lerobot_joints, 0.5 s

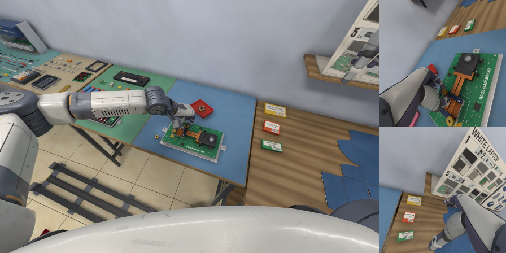R joints 138 82 -102 120 -106 114 -103, 410 -450 367, 0 0 -100, 62 -79 0, 96, tips 15 -12 123, 21 106 124, 4 106 125, -13 107 122, -28 104 102. L joints 82 30 -99 106 66 -45 22, 495 -25 59, 0 0 -100, -47 88 0, 11, tips 15 -29 124, 15 -65 125, 6 -44 74, -10 -40 66, -21 -39 59. Torso joints 682. Base. Head -5 54. Camera 123 -6 564, 59 -5 -81, -9 -100 0
{"right_j1.pos": 138.0, "right_j2.pos": 82.0, "right_j3.pos": -101.7, "right_j4.pos": 120.2, "right_j5.pos": -105.6, "right_j6.pos": 114.4, "right_j7.pos": -102.8, "right_grip.pos": 100, "right_thumb_x.pos": 15.0, "right_thumb_y.pos": -12.0, "right_thumb_z.pos": 123.1, "right_index_x.pos": 21.1, "right_index_y.pos": 105.6, "right_index_z.pos": 124.2, "right_middle_x.pos": 4.0, "right_middle_y.pos": 106.3, "right_middle_z.pos": 125.3, "right_ring_x.pos": -12.5, "right_ring_y.pos": 106.7, "right_ring_z.pos": 121.6, "right_little_x.pos": -28.1, "right_little_y.pos": 104.4, "right_little_z.pos": 102.2, "left_j1.pos": 81.7, "left_j2.pos": 29.7, "left_j3.pos": -98.7, "left_j4.pos": 105.5, "left_j5.pos": 66.4, "left_j6.pos": -44.6, "left_j7.pos": 21.9, "left_grip.pos": 11, "left_thumb_x.pos": 15.3, "left_thumb_y.pos": -28.6, "left_thumb_z.pos": 124.0, "left_index_x.pos": 15.4, "left_index_y.pos": -64.7, "left_index_z.pos": 125.4, "left_middle_x.pos": 6.2, "left_middle_y.pos": -43.9, "left_middle_z.pos": 74.1, "left_ring_x.pos": -9.8, "left_ring_y.pos": -40.4, "left_ring_z.pos": 65.8, "left_little_x.pos": -21.3, "left_little_y.pos": -38.6, "left_little_z.pos": 59.3, "t1.pos": 681.9, "forward.pos": 0.0, "left.pos": 0.0, "turn_left.pos": 0.0, "pan.pos": -5.1, "tilt.pos": 53.9}

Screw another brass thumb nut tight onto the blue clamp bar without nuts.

{"right_j1.pos": 138.0, "right_j2.pos": 82.0, "right_j3.pos": -101.7, "right_j4.pos": 120.2, "right_j5.pos": -105.6, "right_j6.pos": 114.4, "right_j7.pos": -102.9, "right_grip.pos": 100, "right_thumb_x.pos": 14.9, "right_thumb_y.pos": -12.0, "right_thumb_z.pos": 123.1, "right_index_x.pos": 21.1, "right_index_y.pos": 105.6, "right_index_z.pos": 124.3, "right_middle_x.pos": 3.9, "right_middle_y.pos": 106.3, "right_middle_z.pos": 125.3, "right_ring_x.pos": -12.6, "right_ring_y.pos": 106.7, "right_ring_z.pos": 121.6, "right_little_x.pos": -28.1, "right_little_y.pos": 104.3, "right_little_z.pos": 102.2, "left_j1.pos": 75.0, "left_j2.pos": 19.0, "left_j3.pos": -93.7, "left_j4.pos": 110.4, "left_j5.pos": 36.7, "left_j6.pos": -86.3, "left_j7.pos": 90.2, "left_grip.pos": 11, "left_thumb_x.pos": 15.1, "left_thumb_y.pos": -28.6, "left_thumb_z.pos": 124.0, "left_index_x.pos": 15.2, "left_index_y.pos": -64.8, "left_index_z.pos": 125.4, "left_middle_x.pos": 6.1, "left_middle_y.pos": -44.2, "left_middle_z.pos": 73.7, "left_ring_x.pos": -9.9, "left_ring_y.pos": -40.4, "left_ring_z.pos": 65.9, "left_little_x.pos": -21.1, "left_little_y.pos": -38.6, "left_little_z.pos": 59.2, "t1.pos": 681.5, "forward.pos": 0.1, "left.pos": 0.0, "turn_left.pos": 0.0, "pan.pos": -5.1, "tilt.pos": 53.9}
